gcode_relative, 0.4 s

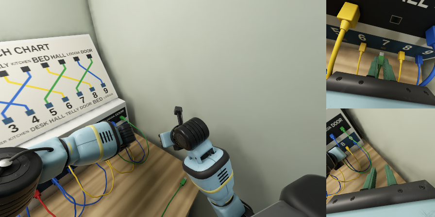R 507 -200 186, 68 3 -73, 3 -100 -2, 25. L 652 36 79, 56 35 -75, 52 -85 -1, 15. Base. Head -22 34. Camera 141 -33 604, 77 -31 -56, -37 -93 0

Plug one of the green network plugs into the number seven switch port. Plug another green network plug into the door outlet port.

T2 G91 G1 X10.7 Y5.6 Z0.7 A-0.4 B-0.9 C0.5 S0.0
